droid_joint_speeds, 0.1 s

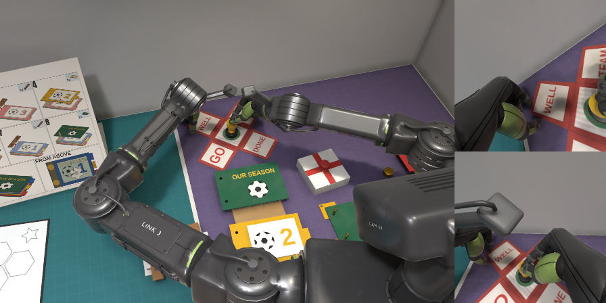R joints 89 -11 -90 65 -127 52 -81, 533 276 60, -2 58 -82, 100 5 1, 0, tips 18 41 124, 17 51 125, 7 45 63, -10 43 56, -22 41 51. L joints 77 65 -72 96 58 -76 53, 540 395 17, -6 -2 -100, -93 -36 6, 15, tips 15 -28 124, 14 -71 126, 7 -43 75, -10 -40 66, -21 -39 59. Torso joints 263. Base. Camera -201 242 885, 60 4 -80, 7 -100 0

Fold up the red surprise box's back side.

[0.00, 0.01, 0.00, 0.01, 0.00, 0.00, 0.00, 1.00, 0.000, 0.000, 0.000, 0.000, 0.000, 0.000, 0.000, 0.000, 0.000, 0.000, 0.000, 0.000, 0.000, 0.000, 0.000, -0.01, -0.01, 0.00, -0.02, -0.01, 0.00, 0.04, 1.00, 0.000, 0.000, 0.000, 0.007, 0.040, -0.010, 0.000, 0.000, 0.000, 0.000, 0.000, 0.000, 0.000, 0.000, 0.000, 0.000, 0.000, 0.000, 0.00]
